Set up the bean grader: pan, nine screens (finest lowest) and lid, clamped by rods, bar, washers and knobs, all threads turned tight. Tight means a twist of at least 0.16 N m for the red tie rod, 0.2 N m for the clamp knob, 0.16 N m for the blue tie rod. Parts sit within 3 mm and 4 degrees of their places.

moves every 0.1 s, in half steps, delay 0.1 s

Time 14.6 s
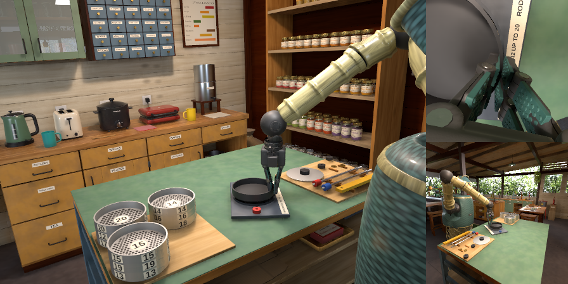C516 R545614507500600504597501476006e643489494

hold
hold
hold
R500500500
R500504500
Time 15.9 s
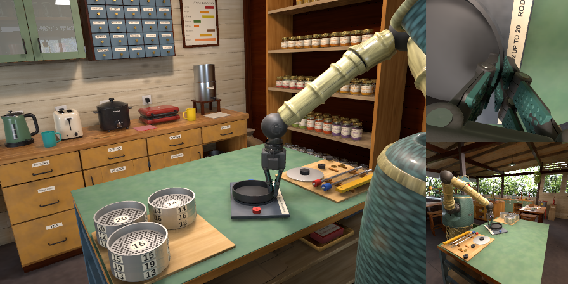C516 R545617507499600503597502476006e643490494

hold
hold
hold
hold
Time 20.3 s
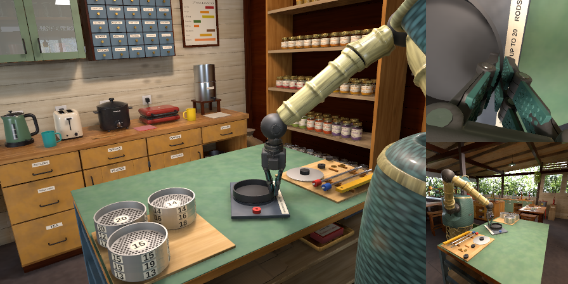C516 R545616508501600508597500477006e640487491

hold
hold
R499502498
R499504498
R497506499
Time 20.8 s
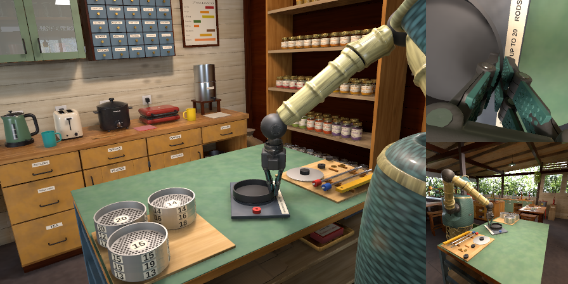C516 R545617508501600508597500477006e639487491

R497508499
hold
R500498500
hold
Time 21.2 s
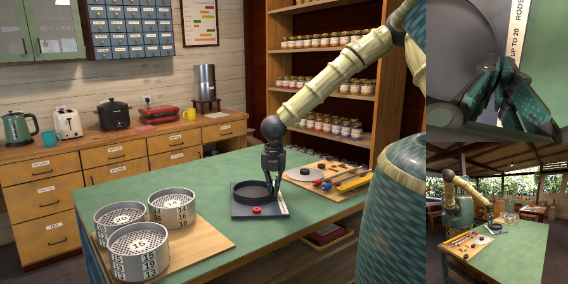C516 R545618508501600508597501477006e638487491

hold
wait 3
R499500498500500500518
hold
hold
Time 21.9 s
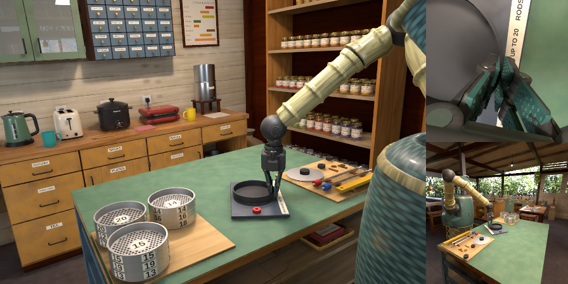C516 R545618508501600508597500477007e638487491

hold
hold
R500484500
R500464500
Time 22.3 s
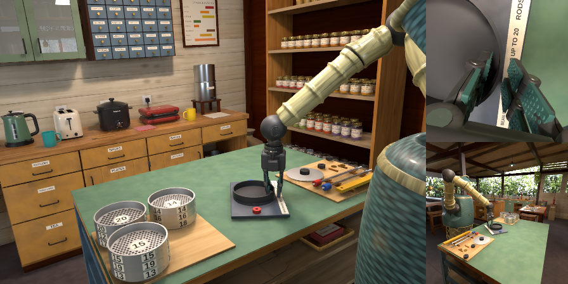C516 R545618508501600508597501477024e638487491

R489448493
R471444485e499484484
R447456474e471490489
R424474463497500499500e440494491
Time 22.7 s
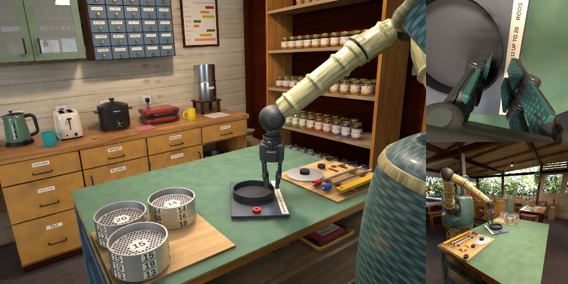C516 R542608506501600508597501477024e640483487

R410486455e422498489
R406490454498500501500e420502488
R407490452e421504487
R407490452496500501500e421506485
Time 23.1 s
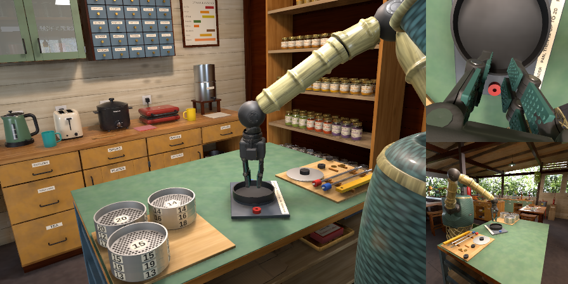C516 R524603498502600507597500477024e625483485

R406490454e423508484
R406488454e425510484
R408490454499500503500e424512482
R408490454497500503500e425514479
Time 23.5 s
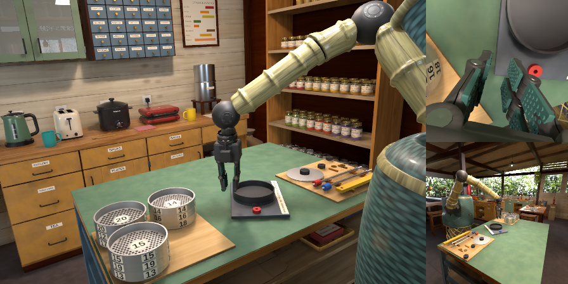C516 R503601487502600505597499476024e607485481

R407490452e424516477
R408488454e426518475
R408488454498500501500e425522473
R408490454e427526472
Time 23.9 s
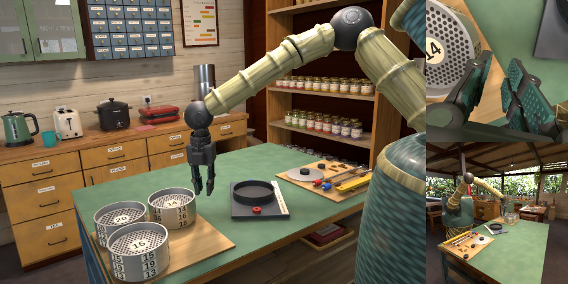C516 R483598477501600504597500476024e590488476

R406490454497500503500
R406490454
R408488454e427530466
R407490452498500501500e427536466
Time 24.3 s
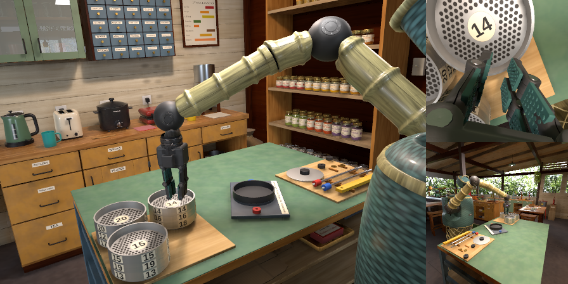C516 R462596467501600502597500476024e573494469

R415496457e433536466
R426500464499500503500e443536469
R449512475
R474526486
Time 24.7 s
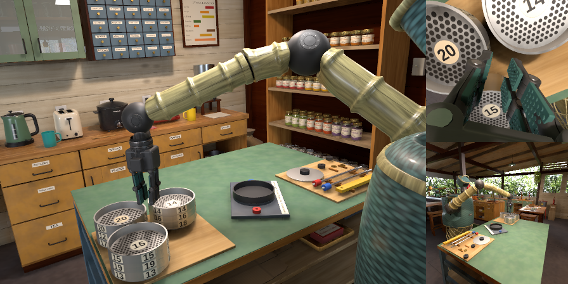C516 R443595458501600500597499476024e558502462

R490524495
R498510501
hold
hold
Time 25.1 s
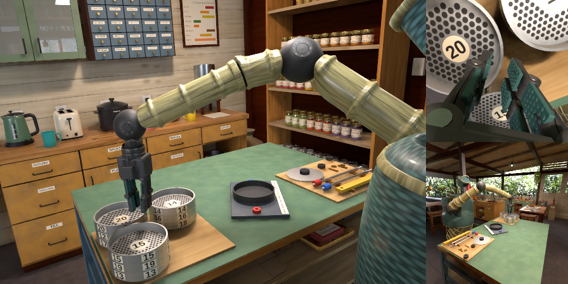C516 R440599456500600500597500476024e554505460

R502518499
R503536501
R503542501
R502536499e495516510
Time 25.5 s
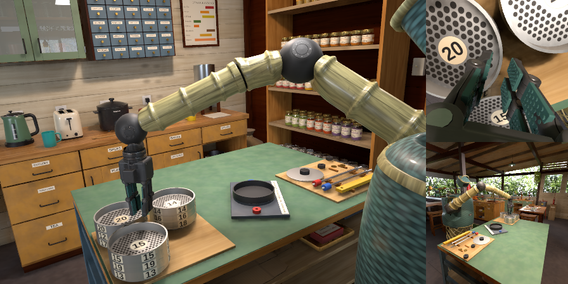C516 R440603456500600500597500476024e553506460

R501522497
hold
hold
R500498500500500500476
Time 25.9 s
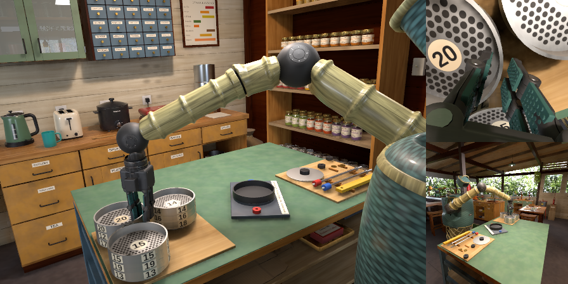C516 R440608456500600500597500476024e553509462

hold
hold
hold
hold
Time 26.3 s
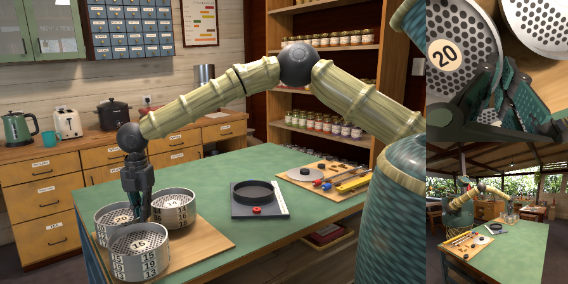C516 R440608456500600500597500476006e553509462

hold
R502476499
R506454498
R521442493
R544442487e544452506
